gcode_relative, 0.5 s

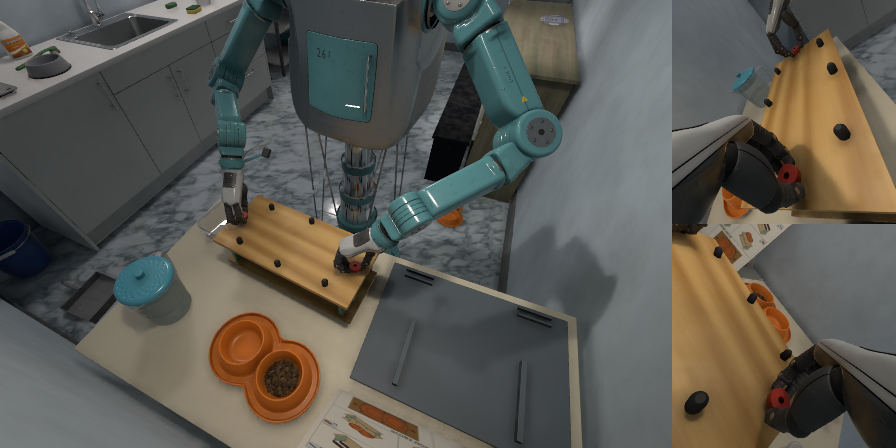R 442 -129 146, 0 0 -100, 91 40 0, 21, tips 13 28 124, 22 62 126, 4 64 126. L 424 226 146, 0 1 -100, -55 84 1, 20, tips 16 -28 124, 22 -63 125, 4 -63 125. Base. Camera 789 424 787, -54 -37 -76, -53 85 -3

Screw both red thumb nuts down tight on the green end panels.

T1 G91 G1 X1.4 Y-1.3 Z0.1 A0.1 B-0.3 C-52.4 S5.7
T2 G91 G1 X-0.1 Y0.9 Z0.9 A-0.2 B-0.1 C-52.4 S5.6
T2 M100 (index) -0.8 1.2 0.1
